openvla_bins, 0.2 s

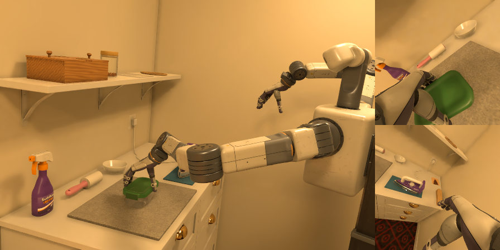R 401 -80 1632, -10 97 20, -76 -21 62, 96, tips 15 -12 123, 21 106 124, 4 106 125, -13 107 122, -28 104 102. L -183 241 1321, -9 97 22, 95 15 -27, 94, tips 15 11 123, 21 -98 124, 4 -98 125, -12 -99 122, -28 -92 108. Base. Camera 594, 9 -97 -20

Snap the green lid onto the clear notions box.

128 128 128 128 128 128 255 128 128 128 128 128 128 128 128 128 128 128 128 128 128 128 128 122 127 128 128 128 209 128 128 128 128 128 128 128 128 128 128 128 128 128 128 128 128 128 128
